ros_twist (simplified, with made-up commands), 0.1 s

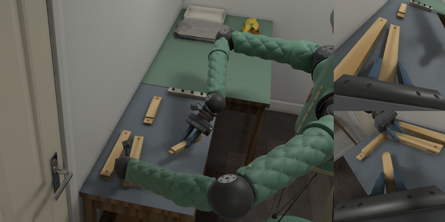R 615 118 71, 43 63 -64, 83 -56 0, 25. L 803 257 19, 12 -80 -59, -99 -15 0, 40. Camera 434 1501 1156, 16 -81 -56, -97 -23 6

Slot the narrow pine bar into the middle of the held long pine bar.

right_twist: {linear: {x: 0.066, y: 0.074, z: 0.006}, angular: {x: 0.00, y: 0.08, z: -0.64}}
right_gripper: {position: 0.000}
left_twist: {linear: {x: 0.000, y: 0.000, z: 0.000}, angular: {x: 0.00, y: 0.00, z: 0.00}}
left_gripper: {position: 0.030}
